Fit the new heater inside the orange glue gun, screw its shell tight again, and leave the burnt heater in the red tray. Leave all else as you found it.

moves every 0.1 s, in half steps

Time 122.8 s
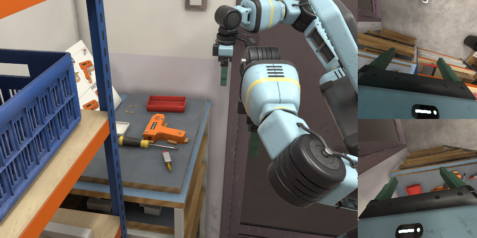C530 R542629556499600500486500401110e615579580 L548628447500600500487500401110e555594374

hold
R500496500 L500496500
R500486500e503484497 L500486500e493504504
R502474500e505470495 L502474500e491500506
R500464500e504460493 L502464500e494488508
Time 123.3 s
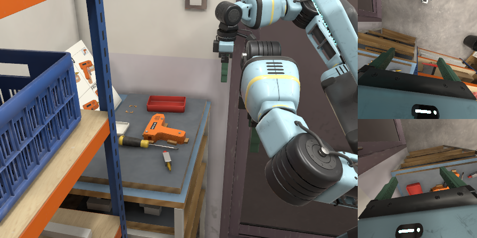C530 R542625555499600500486500401110e615576579 L549624447500600500487500401110e554594375

R500454500500500502500e504454493 L500456500500500502500e496480509
R500444500e506448490 L500446502e498472509
R502448500e504450491 L502448500e500468508
R502452500e504452493 L502452500e503466505
R500454500e504454493 L500454500e503464505
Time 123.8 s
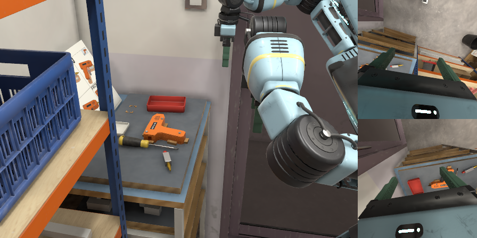C530 R542611555498600500486500401110e617562577 L549610447499600500487500401110e554586377

R500458500e502456493 L500460500e505464503
R500460500e504456493 L500460500e505466503
R500460500500500502500e505456495 L500460500500500502500e507466502
R502458500e507454494 L500458500e509462502
R502456500e504454493 L502458500e509462504
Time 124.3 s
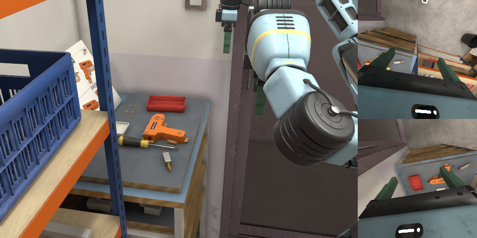C530 R542599555497600501486500401110e618550575 L549598447498600501487500401110e556576377

R500458500e504454491 L502458500e511462503
R500460500e504454491 L500460500e513460503
R500460500e506454490 L500460500e513462503
R500458500e505454488 L500458502e516462504
R500460500e505456486 L500460502e518464506
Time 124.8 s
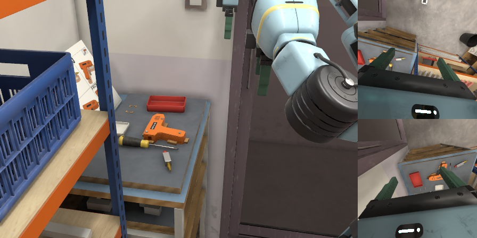C530 R542587555497600501486500401110e619537572 L549586447498600500487500401110e560565378

R500466500e502460485 L500466500e520470505
R498478500e500466484 L498476499e522474505
R496492501500500498500e496476483 L496488501500500498500e520486505
R494506501499500496500e489494490 L494502501499500496500e506506509
R494510501e494506499 L494508501
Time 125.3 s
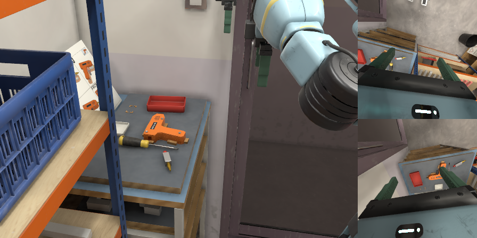C530 R542584556500600500486500401110e618530568 L549583447501600500487500401110e565561380

hold
hold
hold
hold
B502502501
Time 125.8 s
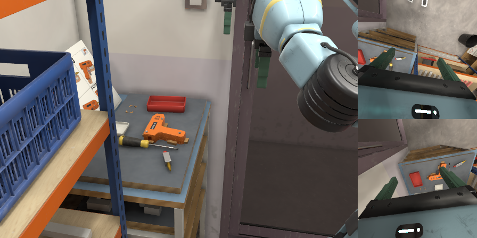C530 R542584555499600500486500401110e618530568 L549583447500600500487500401110e564561380

B506507503
B510513505
B515518507
B519523509
B522528511
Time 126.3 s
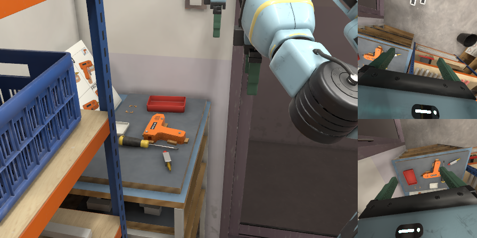C530 R530584544499600500489500401110e608530561 L540583436500600500489500401110e559561371

B524531512
B526533514
B528535514
B529536514
B528535514
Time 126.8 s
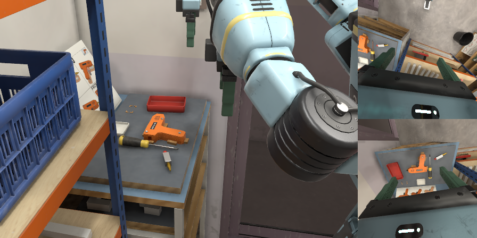C530 R508584520499600500494500400110e586530541 L524583413500600500495500400110e546561350

B527534514
B525532513
B523529512
B521525511
B517521509
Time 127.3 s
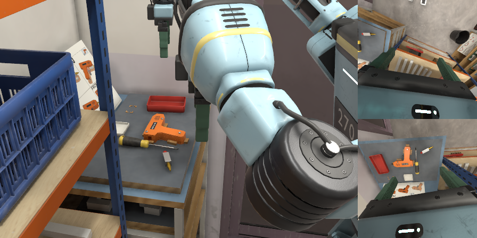C530 R490584499499600500499500400110e566530523 L511583392500600500499500400110e536561330

B513516506
B508510504
hold
hold
hold
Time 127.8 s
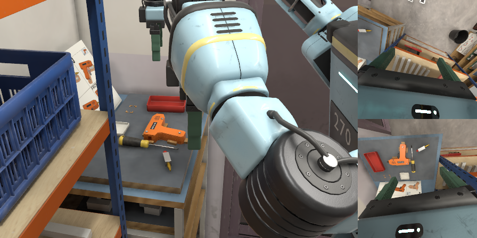C530 R487584495499600500500500400110e561530517 L509583388500600500500500400110e533561324

hold
hold
hold
hold
L499500502500502502500
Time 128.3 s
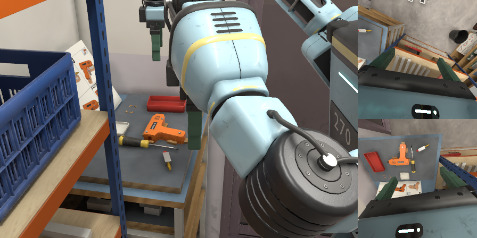C530 R487584494499600500500500400110e561530517 L508583388500600500500500400110e533561324

L495502503501504504500
L488502503503506505500
L484502504504508509500
L483504506505510511500
L480504509505514513500
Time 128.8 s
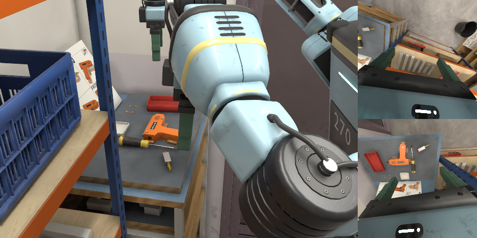C530 R487584494499600500500500400110e561530517 L505584389493600504492503400110e533562323

L476504510506516517500
L471502509505518519500e503498489
L467500510505522521500e505498488
L464498511506524525500e503504489
L460496514505526530500e503506487
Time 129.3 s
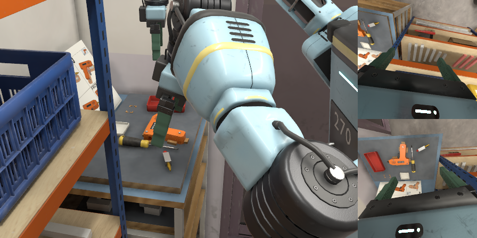C530 R487584494499600500500500400110e561530517 L496584392473596512472504404110e534563320

L458496513502528533500
L456488513500532535500
L456484513499534537500
L456480515496536542500
L456474515493538547500
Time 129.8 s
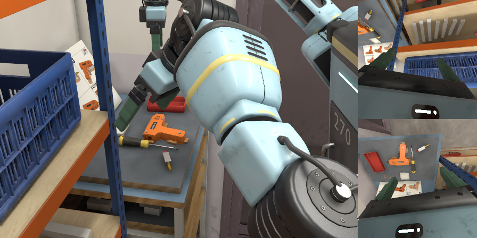C530 R487584494499600500500500400110e561530517 L483580396447581523444487418110e535565317

L456470515488540550500
L461464516484540553500
L465458517481540556500
L471452517478542559500
L478448520472542563500
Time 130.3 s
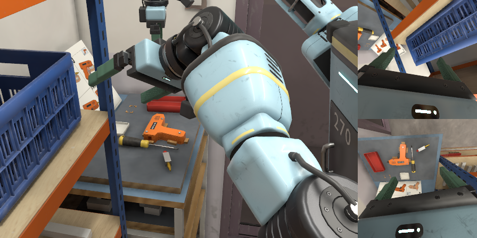C530 R487584494499600500500500400110e561530517 L474568401423552537437441450110e536567312

L486444520469540567500e508514482
L497440521466540570500e508518482
L508440523461538574500e507514480
L520442524458534578500e509512479
L533444527456532581500e509512479
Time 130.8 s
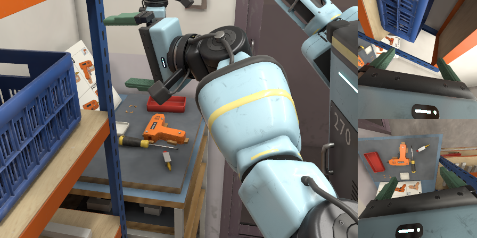C530 R487584494499600500500500400110e560530517 L475552407417511555485401498110e539570307

L544442528455530583500e511510479
L557452529454528588500e511514479
L569456528453526592500e513512478
L581466529451524594500e511512479
L596474532453524600500e513510478
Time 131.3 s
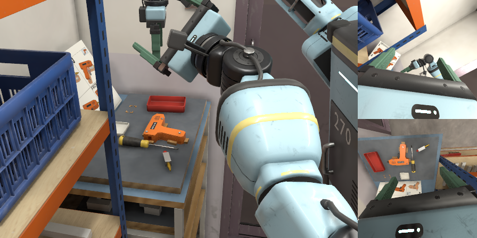C530 R487584494499600500500500400110e561530517 L494540415440478577568434534110e542572301

L613486532454526606500e513508478
L629496530457530608500e514504480
L634514527461532602500
L631522521467534593500
L625536514470538579500
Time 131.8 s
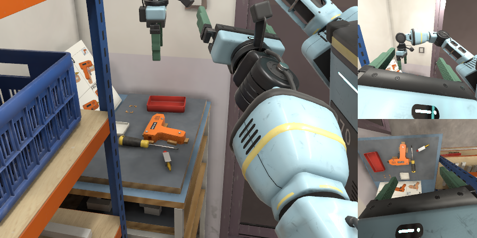C530 R487584494499600500500500400110e561530517 L529543423491478597594530516110e545573296

L615546507469540567500
L605552499468540555500
L592556490465538544500e505482497
L580560482463536534500e504484499
L568560475461532526500e502480501
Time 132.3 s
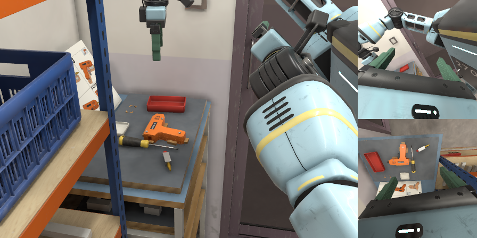C530 R487584494499600500500500400110e561530517 L555558421529514595569565469110e547569294

L556558470458528523500e503476503
L542560463455524519500e503476503
L533556459455520519500e503472503
L521556453455516517500e501476504
L512550450455512517500e503476503
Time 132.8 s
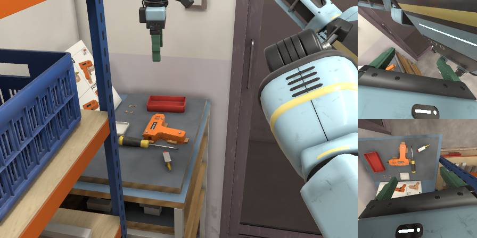C530 R487584494499600500500500400110e560530517 L564573411539552576550557435110e548562295

L505544447457508517500e505476503
L499540447457504517500e503478503
L492536444459502518500e503480503
L487528446461500518500e505478503
L483524447463496517500e505480503
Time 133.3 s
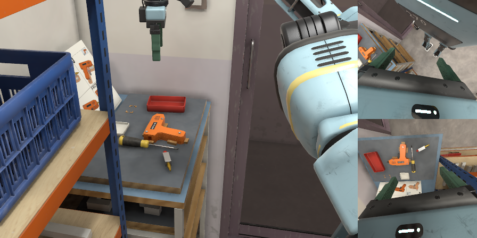C530 R487584494499600500500500400110e561530517 L563584395529585545540532414110e549557296

L481518449465496517500e505480505
L481512449467496516500e504484501
L480506453469494518500e503484503
L481506455473494515500
L482502459477494514500
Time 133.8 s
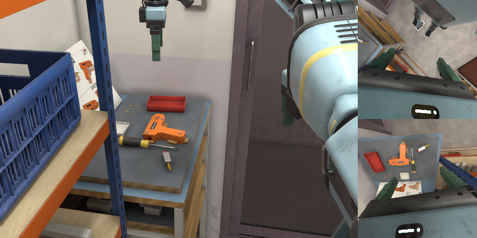C530 R487584494499600500500500400110e561530517 L558586381514597520542512410110e551552296

L485500463479492514500e504488501
L486496466481494513500e501492504
L487496472482494511500e500492502
L488496476486494510500e503490503
L491498480489496507500
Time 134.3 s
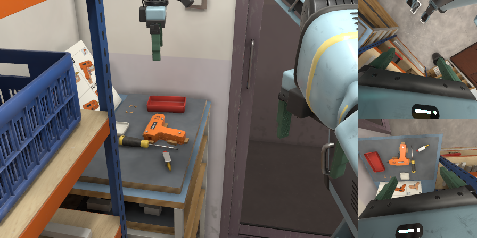C530 R487584494499600500500500400110e561530517 L554586373503600504547502412110e552550297

L492496485491498504500
L495496489493498504500
L499498494497498503500
hold
hold
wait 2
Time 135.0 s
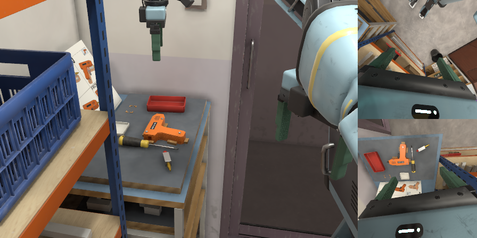C530 R487584494499600500500500400110e561530517 L553585371500600500548500412110e552548297

R499498502500498502500
R495496505501496506500
R492494510502494510500
R489492513503490514500
R485488516506488517500
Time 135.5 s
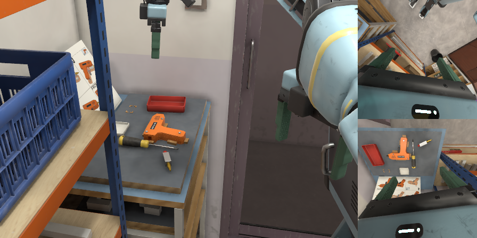C530 R485582497490600502506503400110e563530519 L553585371500600500548500412110e552548297

R483484516507486521500
R482482517508482523500e526490514
R480476519509478527500e527490516
R476468520512476530500e531492519
R476468518514474534500e530498523
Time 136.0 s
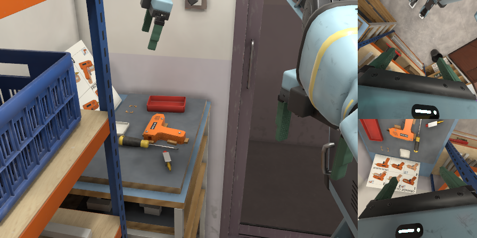C530 R479576502465594507523516404110e569528523 L553585371500600500548500412110e553548297

R475460514515470537500e539496525
R478450510518466539500e543494524
R481444505520462540500e542500527
R483436498523460544500e542504529
R487430491528456547500e546506530
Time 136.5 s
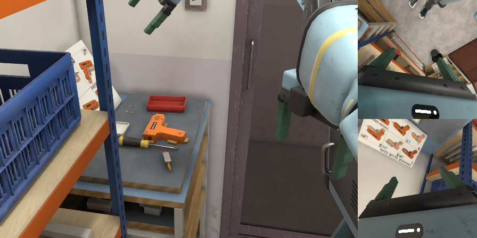C530 R473560503430571505542547422110e581528531 L553585371500600500548500412110e553548297

R495422481531454550500e548508529
R502416475532454554500e549514531
R512414474534454555500e551520533
R519416479539456556500e550528535
R525424492539462556500e546538538
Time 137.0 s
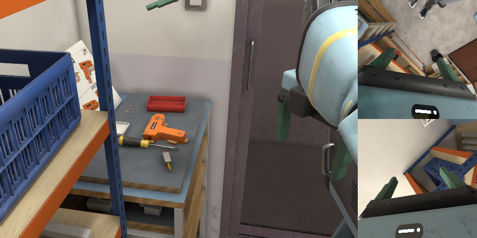C530 R476540497406533488535584459110e594532540 L553585371500600500548500412110e552548297

R529438507536468553500e545544538
R528456520533474552500e538550536
R527470526532478548500e533558535
R527486526534480545500e527566535
R529498518533480543500e522568532
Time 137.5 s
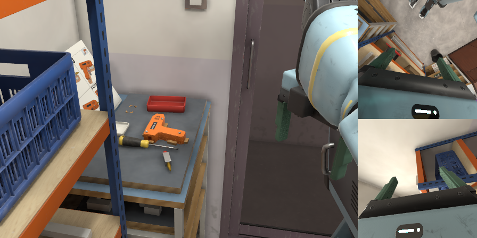C530 R484528503406492466491600499110e605547550 L553585371500600500548500412110e552548297

R532510504535480543500e515570527
R534524489537478542500e510576524
R538540472541474541500e503580520
R541544459541470541500e500578516
R546556445541468539500
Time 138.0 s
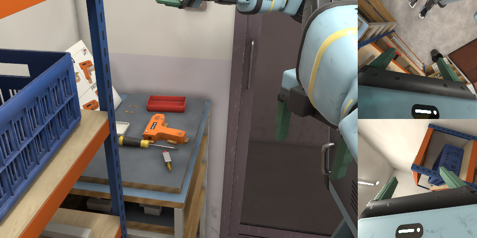C530 R495537496425475439451583527110e607567556 L553585371500600500548500412110e552548297

R547568433541466539500
R551576422543464541500
R553582415543462541500e466572496
R558588409543460541500e461562491
R562594408543458541500e458556488
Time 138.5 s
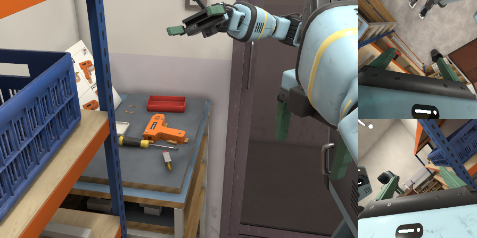C530 R510560473461484409415544529110e599587555 L553585371500600500548500412110e552548297

R564598410543456539500
R565600412543454539500
R562602419543452541500
R560604427544452543500e442538473
R556602437541454541500e444528473
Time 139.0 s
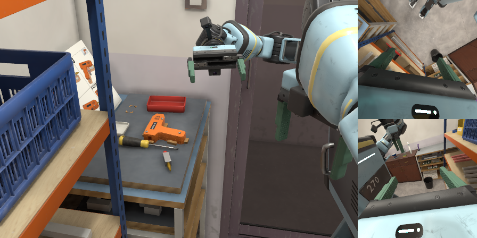C530 R527588451504517401400500496110e585601550 L553585371500600500548500412110e552548297

R554600445541454539500e443524469
R547596457541454539500e440522465
R539590468541454539500e442514465
R529588476540456537500e441510463
R521578485540458537500e443504463
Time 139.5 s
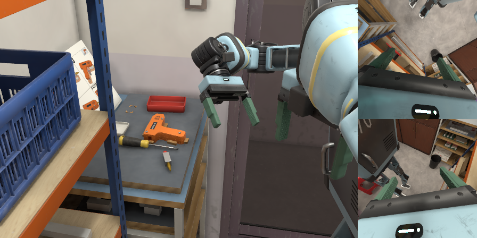C530 R537614441529558424417475449110e569606540 L553585371500600500548500412110e553548297

R515572492538460536500e448502463
R508562498535462535500
R500554502535464533500
R493546506534468531500
R487538507532470529500
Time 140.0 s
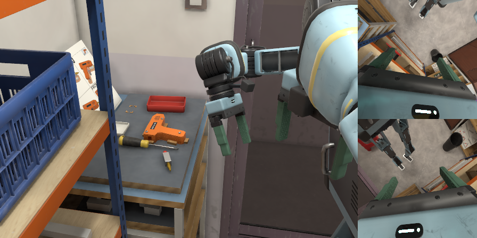C530 R538629441527587459449477417110e556606530 L553585371500600500548500412110e552548297

R483530508530474528500
R483524508529476526500
R483518508527478524500
R482512509524480521500
R483508508521484518500
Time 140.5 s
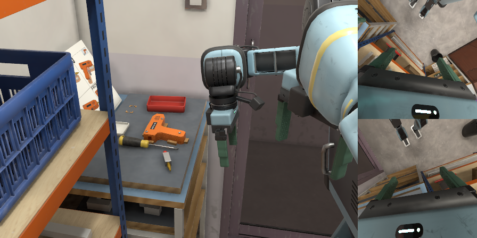C530 R533634443511599487472491405110e548603522 L553585371500600500548500412110e552548297

R483504506516488517500
R487502505514488515500
R489500505513490511500
R491500504510494508500
R494500501505496505500
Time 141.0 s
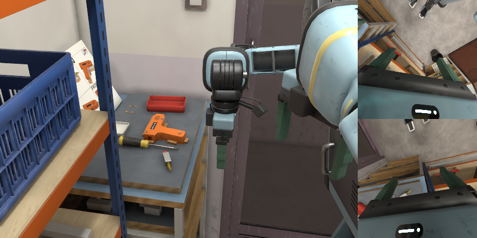C530 R530635444501600499480499402110e544601518 L553585371500600500548500412110e552548297

hold
R498500500
hold
hold
R487504514500518500460e506482515
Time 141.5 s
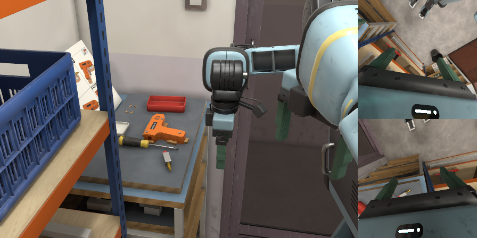C530 R529635445500600500480500402109e544600518 L553585371500600500548500412110e552548297

R474506527502538501460e509460529
R464506538500552502460e514460532
R459508543500558500460e518482531
R457508544500562500473e518496524
R455508544500562500500
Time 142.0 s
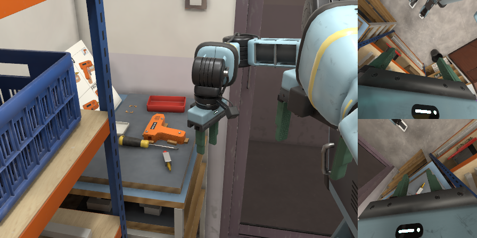C530 R518637456500600500433500425046e548594525 L553585371500600500548500412110e552548297

R455508544500562500500
R457510544502562500500
R457508544502562500500
R456508546500562500500
R457510544500560502500
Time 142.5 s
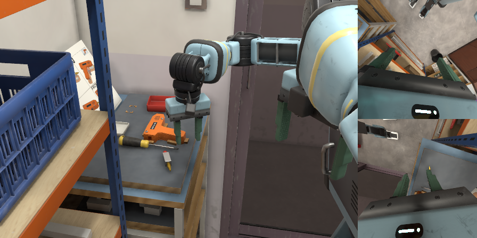C530 R506639468501600500403501476046e551594529 L553585371500600500548500412110e553548297

R457510544502562501500
R455508544502562500500
R455508544500562500500
R457508544500560502500
R457508544502562501500
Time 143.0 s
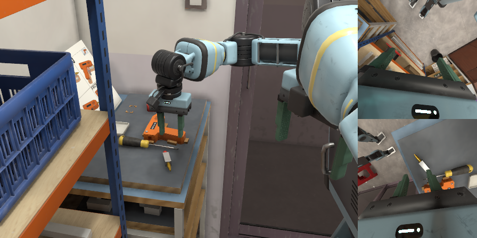C530 R494642480501600500406501535046e552595530 L553585371500600500548500412110e553548297

R455508544502562500500
R455510544500562500500
R457510544500560502500
R457508544502560501500
R455508544502562500500
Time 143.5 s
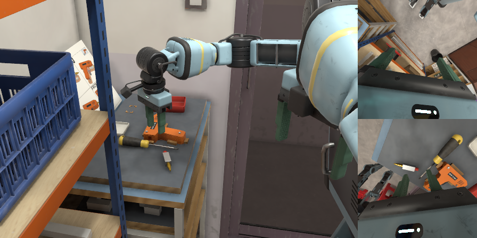C530 R483644491501600500437501578046e550596528 L553585371500600500548500412110e553548297

R455508544502562500500
R457508542500560502500
R455508544500562502500
R455508544502562501500 L500500500
R459508541502558501500
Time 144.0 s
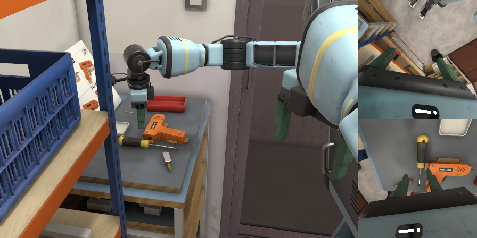C530 R471646503501600500492500600046e545595522 L553585371500600500548500412110e553548297

R467506533500546502500
R477504524500532500500
R489502513502516500500 L500500500
hold
hold
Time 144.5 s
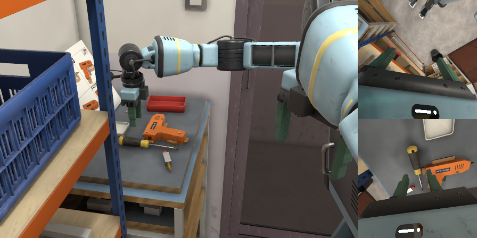C530 R466647509501600500518500598046e542594517 L553585371500600500548500412110e553548297

hold
R500500500
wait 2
R500518498
R497538497
R498550499498500500500
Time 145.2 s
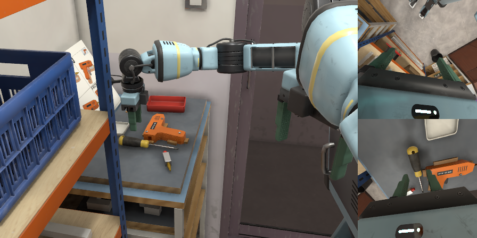C530 R465652508501600500518500598046e542596516 L553585371500600500548500412110e553548297

R498550499
R500544498
R500540498
R500536500
R500536500
